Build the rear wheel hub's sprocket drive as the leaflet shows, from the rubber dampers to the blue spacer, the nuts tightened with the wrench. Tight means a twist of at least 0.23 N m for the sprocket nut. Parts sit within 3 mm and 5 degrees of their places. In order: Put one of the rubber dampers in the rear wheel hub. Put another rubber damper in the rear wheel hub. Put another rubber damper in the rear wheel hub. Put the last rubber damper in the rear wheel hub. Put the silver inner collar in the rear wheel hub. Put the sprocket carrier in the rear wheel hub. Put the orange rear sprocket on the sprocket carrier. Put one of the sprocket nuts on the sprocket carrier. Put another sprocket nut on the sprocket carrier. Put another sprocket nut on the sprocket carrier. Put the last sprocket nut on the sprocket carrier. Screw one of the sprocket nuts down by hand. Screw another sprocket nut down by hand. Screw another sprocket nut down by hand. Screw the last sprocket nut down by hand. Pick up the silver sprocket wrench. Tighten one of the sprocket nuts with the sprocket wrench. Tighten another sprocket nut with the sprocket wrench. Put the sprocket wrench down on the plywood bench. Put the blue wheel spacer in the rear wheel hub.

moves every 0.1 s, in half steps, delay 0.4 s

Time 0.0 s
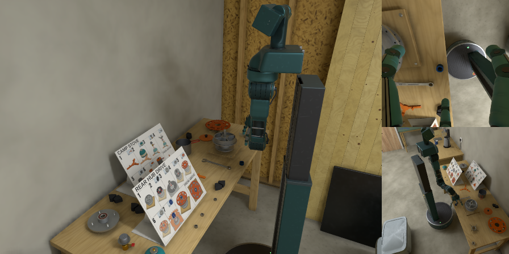C525 R592710648501600502543501410148t500416653i573542653m427542653e582676572

hold
R499494498504500499500t500506500i495497500m505497500
R499486496509500498500t500512500i490494500m510494500
R499480493516500498500t500511500i490494500m510494500
R500474490523500497500t500509500i491495500m509495500
R500470487529500495500t500506500i491495500m509495500
R501468489532502495500t500505500i491495500m509495500
R500468490532502495500t500505500i491495500m509495500
R498468488532500495500t500507500i491495500m509495500
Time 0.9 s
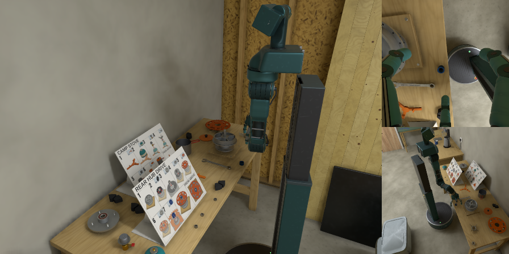C525 R592705647503599514543511411126t500429653i561535653m439535653e581677566

R499466486533500494500t500508500i491495500m509495500
R498464481533500494500t500508500i490494500m510494500
R497464480525500496500t500508500i490494500m510494500
R494466479512500498500t500508500i491495500m509495500
R493472482t500508500i496497500m504497500
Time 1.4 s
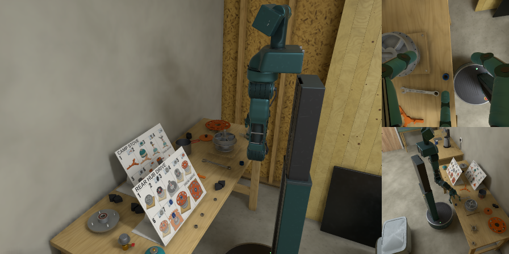C525 R592696645508590543544536418098t500439653i548528653m452528653e576680549

R496478483498502501500t500509500i496498500m504498500
R497486487t500502499i498499499m502499499
R498494494t500509498i485491496m515491496
Rt500503500i499500500m501500500
Rt500505501
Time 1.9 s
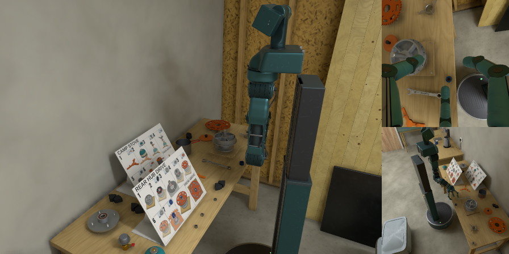C525 R591687640509584553544544422074t500451653i537522653m463522653e573680542

hold
B504500501
B515500504
B528500508
B541500512
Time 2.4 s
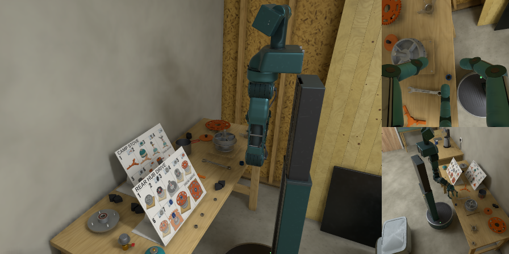C525 R591686639509584553544544422065t500458653i535520653m465520653e573680542

B551501515
B558501517
B559501517
B557501516
B552501515
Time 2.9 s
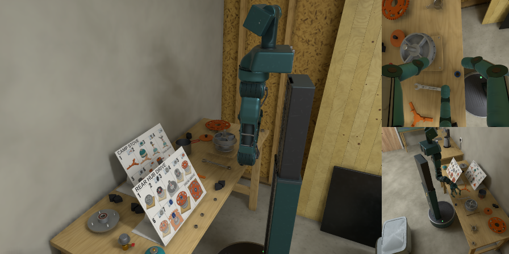C525 R571686642507584553546544423065t500459653i535520653m465520653e556680545

B543501512
B532500508
B518500503
B506500499
B499500490
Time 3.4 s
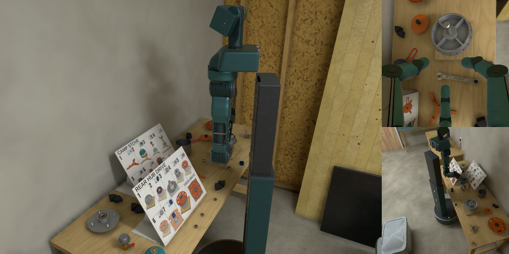C525 R535687647505584553551544426066t500459653i535520653m465520653e527680549

B498500476
B499500462
R497500502 B500500450
B501500440
R500500500 B501500433
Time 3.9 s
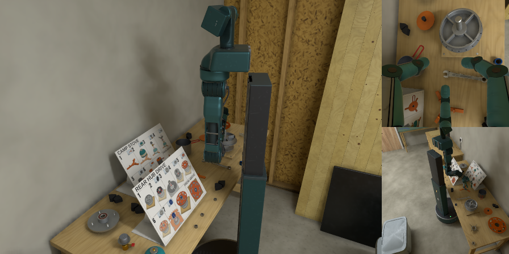C525 R535686648506584553549544425066t500459653i535520653m465520653e523680550

B500500429
B499500426
B500500426
B500500429
B500500435
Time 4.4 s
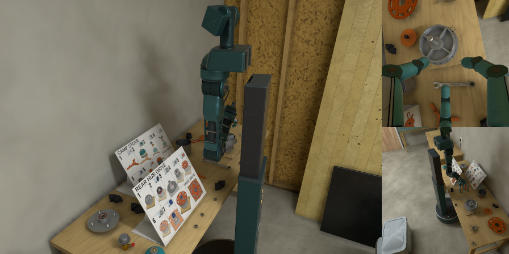C525 R557687648518584550530544415066t500459653i535520653m465520653e524680555

B500500442
B500500452
B500500464
R500500500 B500500477
R497500501 B500500490
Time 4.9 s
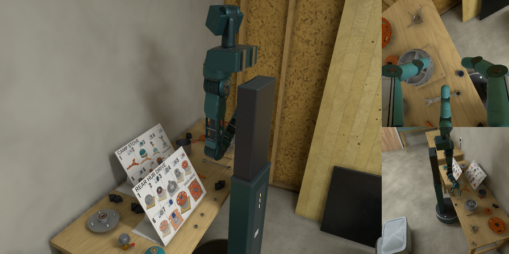C525 R582686641530584544508544411066t500459653i535520653m465520653e526680560

hold
hold
hold
hold
R489500511498492499500
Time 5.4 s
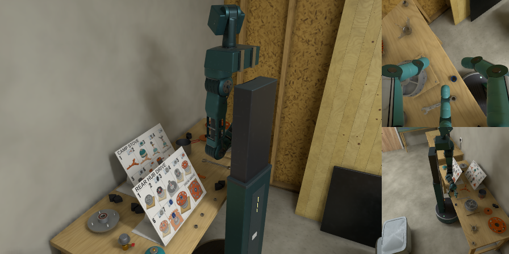C525 R589687638534584542501544410066t500459653i535520653m465520653e527680561

R472502525496484498500
R454506537496476498500
R442510545494470498500
R432516548495466496500
R426524547497464497500
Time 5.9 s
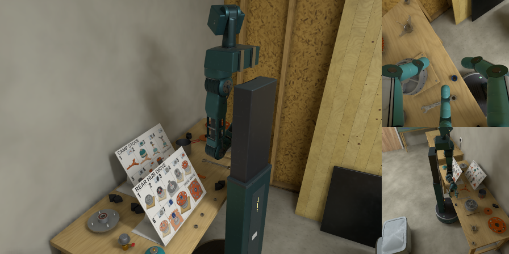C525 R585687641532585543506543410066t500459653i535520653m465520653e527680562

R424530542500462496500
R422534537500462494500
R420536530500462494500
R416536524503462493500
R413532516505462493500
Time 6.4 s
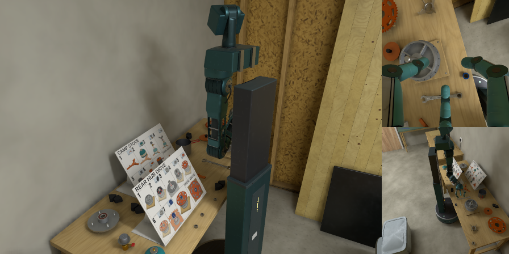C525 R567692653521585548536539415066t500459653i535520653m465520653e528680562

R412528509505462493500
R409522499504462495500
R408512492504462495500
R408506486504462495500
R407500483504462495500
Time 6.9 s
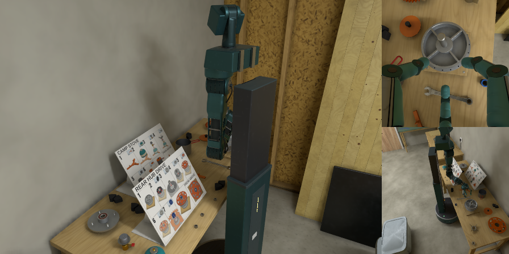C525 R543701659509583555567536435066t500459653i535520653m465520653e527680558

R408496477503462497500
R410492471502462496500
R412490467502462496500
R411490465502462496500
R414488462502462496500
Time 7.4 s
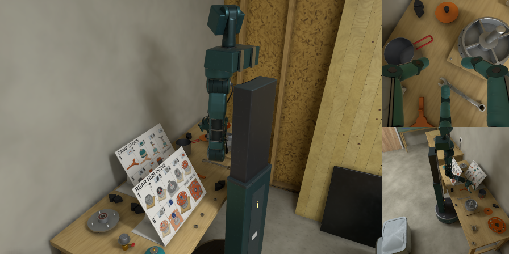C525 R517703655493581558587534464066t500459653i535520653m465520653e528679552

R416486458501462498500
R417486455501462498500
R418486453502462496500
R419486451502462496500
R418486448499460497500
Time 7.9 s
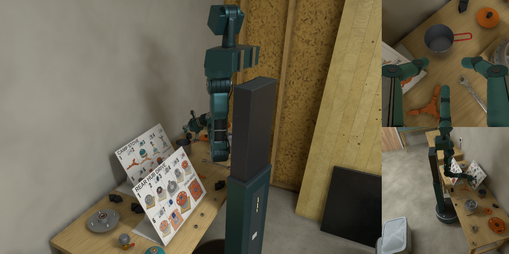C525 R492700645476581554595530497066t500459653i535520653m465520653e531679551

R416488446499460497500
R424490449499464497500
R455494468500478500500
R485498489
hold
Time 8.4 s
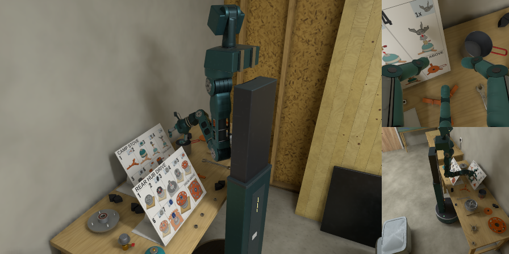C525 R469696630462581544591525532066t500459653i535520653m465520653e533680556

hold
hold
R500500500
R480498485501492498500
R449494457500476496500
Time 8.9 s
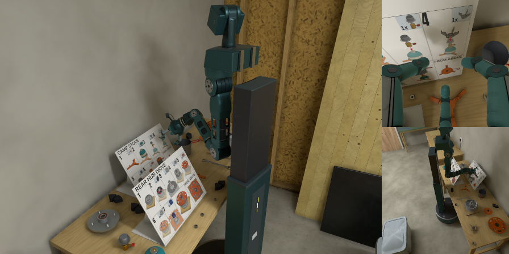C525 R463695626458581540588525541066t500459653i535520653m465520653e532680558

R427492437500466496500
R422492426500462496500
R426492423500462496500
R428492418500462496500
R432494413500462496500
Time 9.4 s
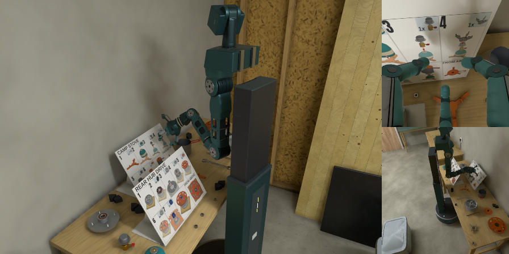C525 R454694618454582533581523554066t500459653i535520653m465520653e531680562

R438496409500462494500
R442498406500462494500
R445498403500462494500
R452500402499462491500
R458502398499462491500
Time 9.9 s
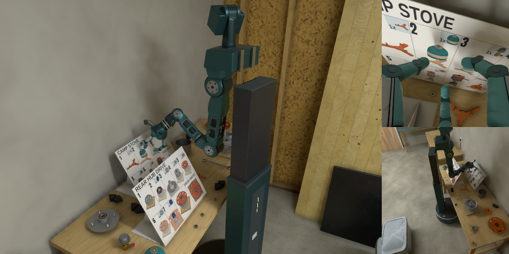C525 R434693595450585518559518579066t500459653i535520653m465520653e522680568

R464504398502462490500
R471504399505462489500
R478506402503464488500
R484510409504464486500
R492514416506466485500
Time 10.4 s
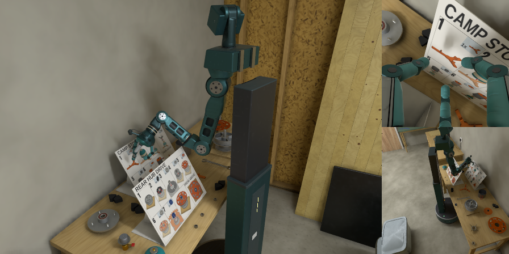C525 R422693567454589502529513595066t500459653i535520653m465520653e509678569

R497516425507468483500
R499522435508468482500
R504528443508468482500
R507536453508470480500
R509546463509472478500
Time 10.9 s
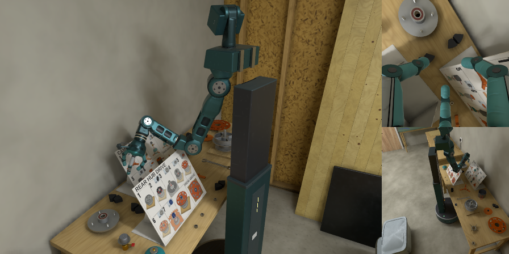C525 R418697542468595495498505600066t500459653i535520653m465520653e495673564

R509564473507472477500
R509584484507476477500
R509594493506482481500
R506594500505488489500
R504582502502494494500
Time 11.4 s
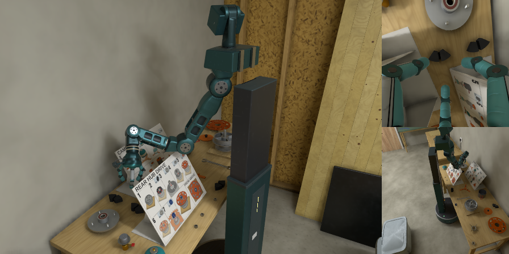C525 R421709530489599497470500595066t500459653i535520653m465520653e485668558

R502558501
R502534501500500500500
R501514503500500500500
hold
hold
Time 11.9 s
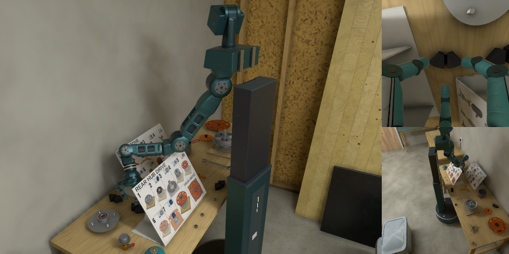C525 R423732530500600500461500592066t500459653i535520653m465520653e480664556

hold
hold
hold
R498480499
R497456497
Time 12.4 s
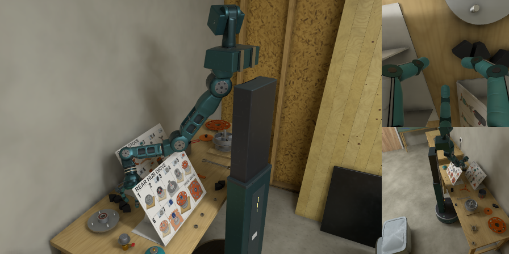C525 R423734530500600500461500592066t500459653i535520653m465520653e480664556

R490434494499500502500
R483418489498500506500
R472410480496500509500
R461412473495500511500
R452416465494500515500
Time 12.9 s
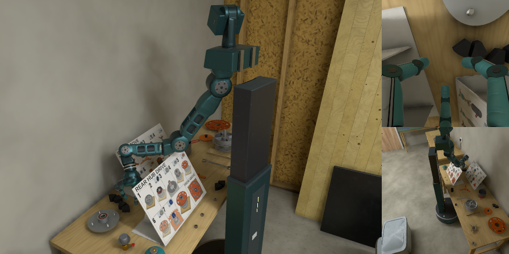C525 R421725529499600500461500592066t500459653i535520653m465520653e480664556

R449420457492500520500
R450426449490500524500
R457430443489500526500
R476428438486500529500
R502428438481500529500
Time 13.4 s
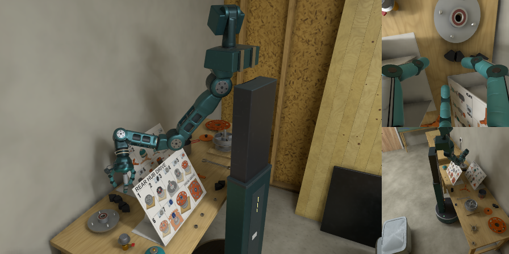C525 R410701521485599494461499592066t500459653i535520653m465520653e474660553

R537432448480500526500
R567438463482500523500
R586448480484498517500
R596458493486498512500
R601470501488498508500
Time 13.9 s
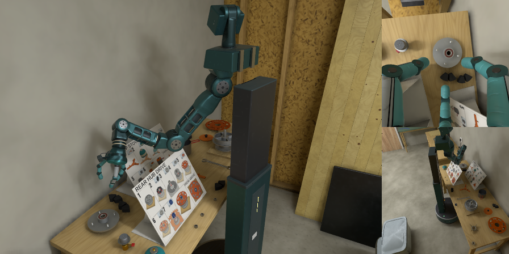C525 R407681504461590481461502592066t500459653i535520653m465520653e478661548

R603482508490496504500
R604496511490496502500
R604512511494496500500
R596534508496494494500
R586554506500494489500
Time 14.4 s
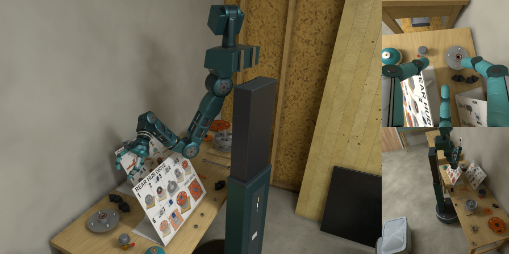C525 R432670502451582469458510590066t500459653i535520653m465520653e496673552

R576570504504494486500
R570576503504494486500
R568574504504494486500
R567566506502494490500
R559548505498496495500
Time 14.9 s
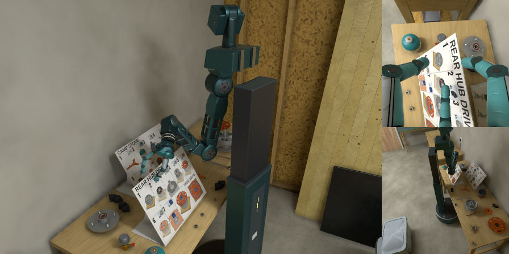C525 R458681504457583465455514588066t500459653i535520653m465520653e519679559

R547528502494498498500
R528512501
R509504499498498499500
R498500499
hold
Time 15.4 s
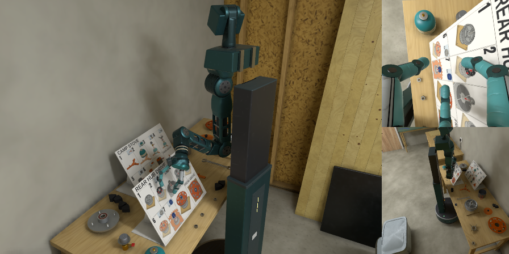C525 R475696505465586463452518586066t500459653i535520653m465520653e538680569

hold
B498500505
B493500515
B488500527
B484499538
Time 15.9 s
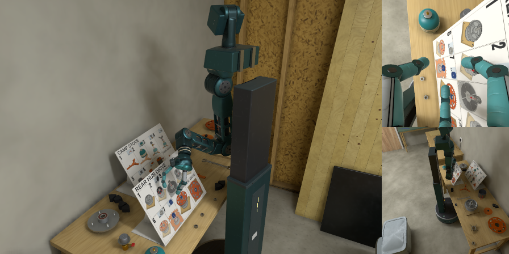C525 R475696504466586462452519586066t500459653i535520653m465520653e539679569

R503500495 B480499548
B476499556
R503500499 B473498563
B471498569
B469498573
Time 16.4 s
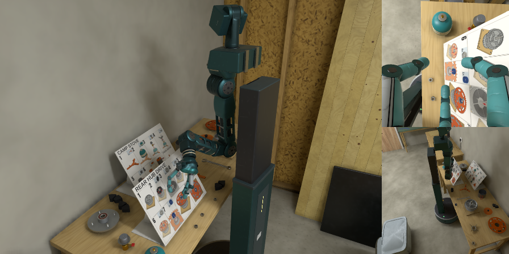C525 R486696492470586458442519579066t500459653i535520653m465520653e543679564

B468498575
B467498578
B467498577
B467498576
B469498571
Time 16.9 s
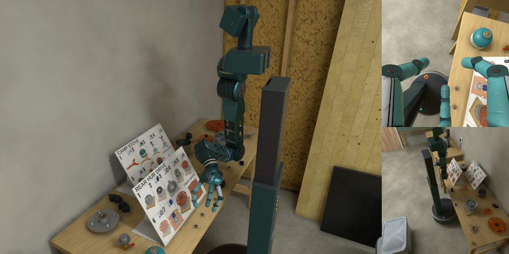C525 R517696470482586452423519561066t500459653i535520653m465520653e552679554

B472498566
B475498559
B478499550
B482499541
B487499532
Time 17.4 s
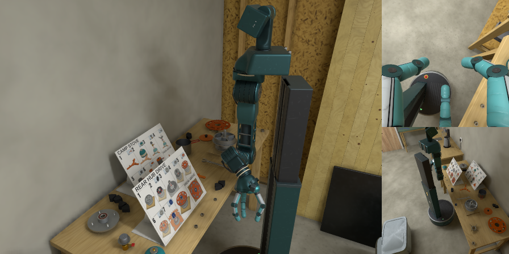C525 R555696456496586449409518538066t500459653i535520653m465520653e565679546

B491499522
B496499510
R496500500 B503499497
B515499484
B528499470
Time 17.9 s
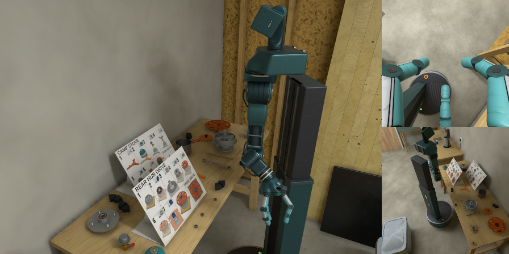C525 R576696453504586449405518524066t500459653i535520653m465520653e572679544

B541498460
R487500501 B550497449
B557497443
B561496438
B561496437
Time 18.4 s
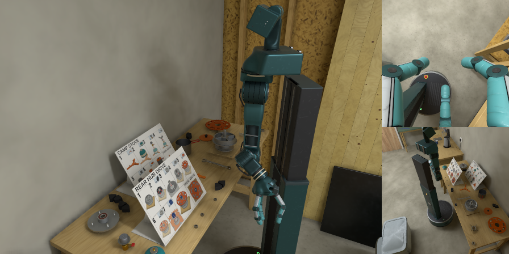C525 R559696454499586449407518532066t500459653i535520653m465520653e562679545

B559497439
B553497445
B545498452
B534498465
B521499478
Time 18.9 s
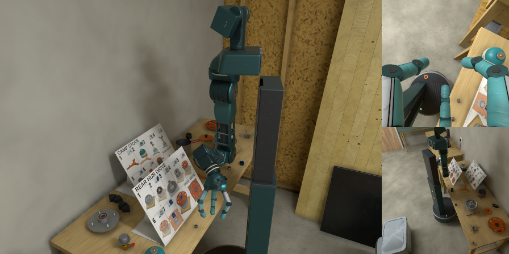C525 R507696466488586450417519553066t500459653i535520653m465520653e533679552

B508499490
R510500496 B501499487
B499499471
B499499458
B500499459
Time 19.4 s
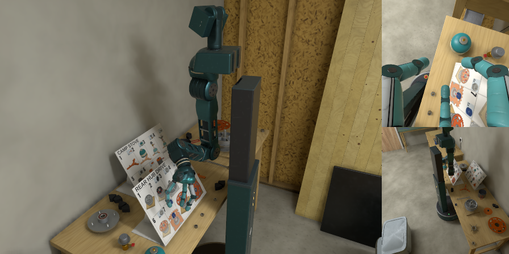C525 R483696476482586452424519562066t500459653i535520653m465520653e520679559

B500499473
hold
hold
hold
R487486497503502500500 B500500500
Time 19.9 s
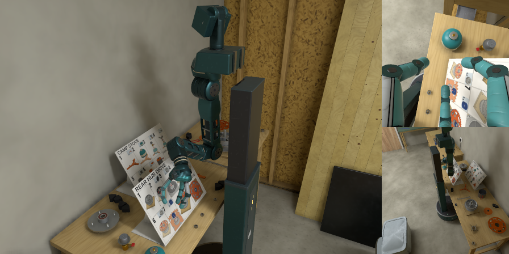C525 R476696482477586454432519570066t500459653i535520653m465520653e522679560

R468470496504504501500
R449462481502504504500
R437458464500502507500
R428460450497502510500
R423464446494502511500
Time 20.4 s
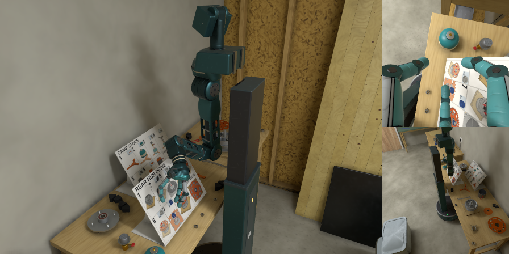C525 R473693481475586456433517572066t500459653i535520653m465520653e518680557

R416462461494504511500
R409458478496508512500
R404460494498512509500
R401466505501512506500
R399476511504512505500
